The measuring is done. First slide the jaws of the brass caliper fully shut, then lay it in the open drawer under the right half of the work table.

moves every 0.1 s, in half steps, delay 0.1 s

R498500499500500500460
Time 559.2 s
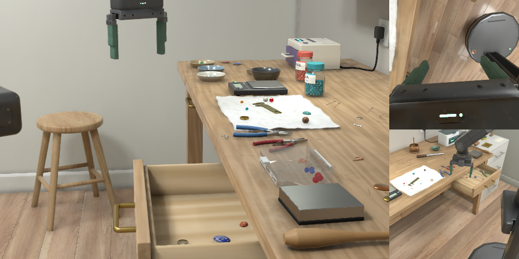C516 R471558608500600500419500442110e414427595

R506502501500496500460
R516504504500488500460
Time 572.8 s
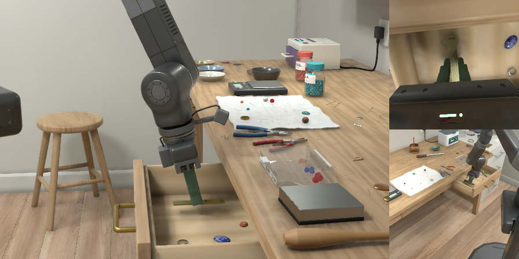C516 R503620542524597502509500400016e467473559

R502518501
R500508500
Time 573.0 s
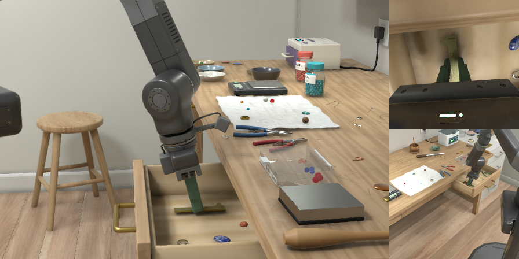C516 R503623542524597503509500400016e468476559

hold
hold
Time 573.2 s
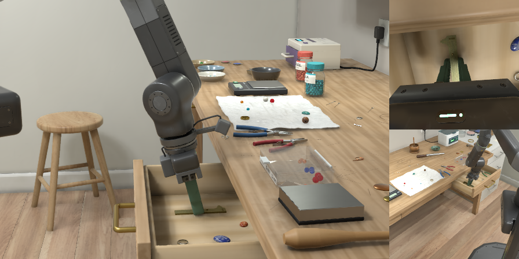C516 R503624542524597503509500400016e469477559

R497500501500500500516
hold
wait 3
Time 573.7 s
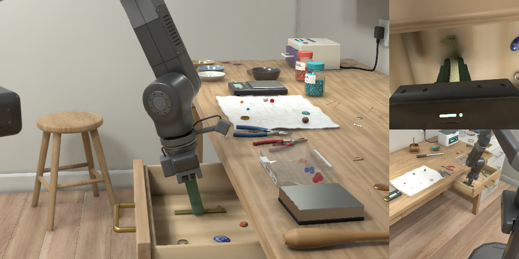C516 R503624542524597503509500400016e469477559

hold
R498492499
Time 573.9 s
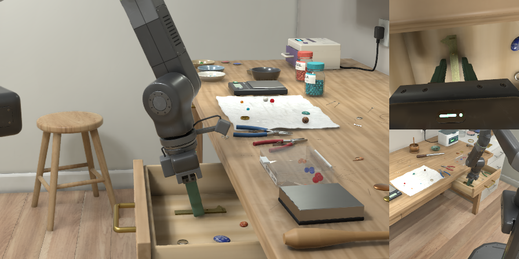C516 R503624542524597503509500400032e469477559

R498476499
R498456499
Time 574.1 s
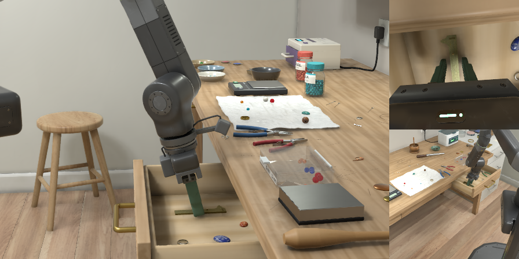C516 R503623542524597503509500400032e469477559

R497434501
R499418502
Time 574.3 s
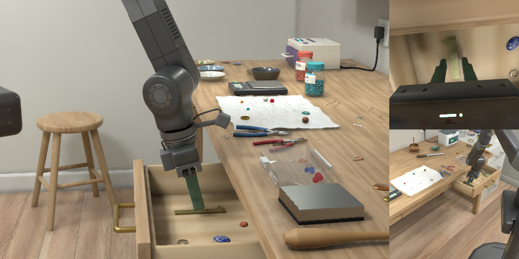C516 R503619542524597503509500400032e467473559

R499410502
R498414499
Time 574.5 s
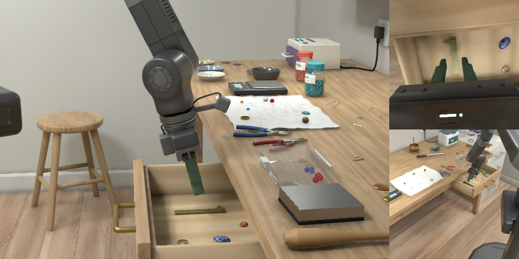C516 R503610542524597503509500400032e463466560

R498428499
R498442499
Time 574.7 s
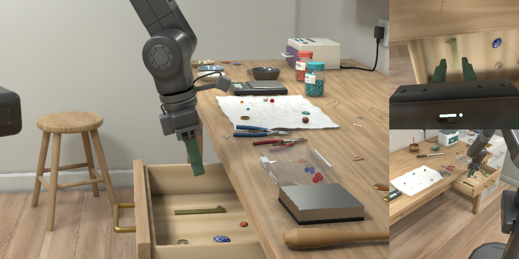C516 R503601542524597502510500400032e458459560

R497458501
R497472501
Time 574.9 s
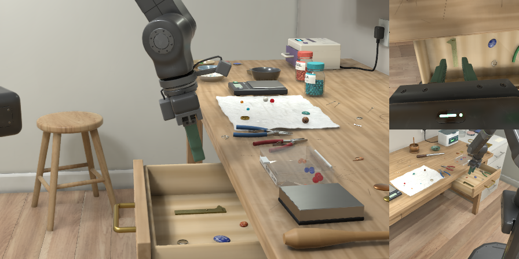C516 R503595542524597502509500400032e454454561

hold
hold
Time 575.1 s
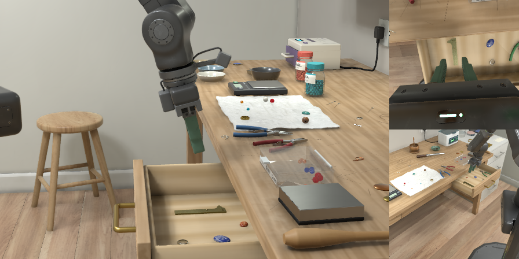C516 R503591542524597502510500400032e452452561

hold
hold
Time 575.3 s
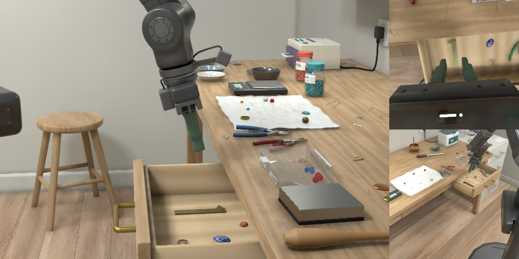C516 R503591542524597503510500400032e452452561

hold
hold
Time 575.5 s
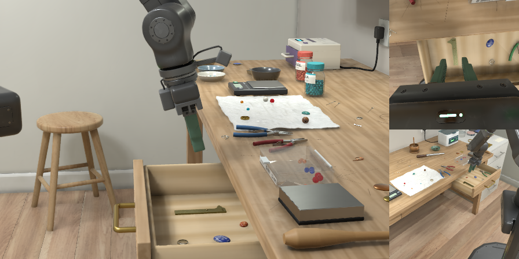C516 R503591542524597503509500400032e452452561

hold
hold
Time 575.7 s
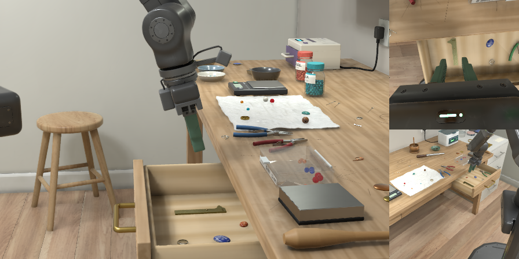C516 R503591542524597503509500400032e452452561

hold
hold
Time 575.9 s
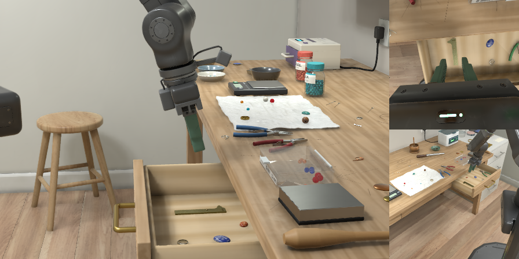C516 R503591542524597503509500400032e452452561

done
